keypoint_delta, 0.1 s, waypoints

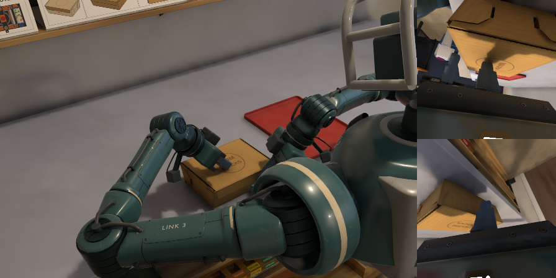R 127 731 944, -55 83 -10, 17 0 -98, 0. L 41 708 977, 59 71 38, -55 1 84, 0. Base. Camera 789, 0 55 84, 100 0 0

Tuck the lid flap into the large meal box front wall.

R527481530496500511507500474 L485480487495500508506500491 B500500500
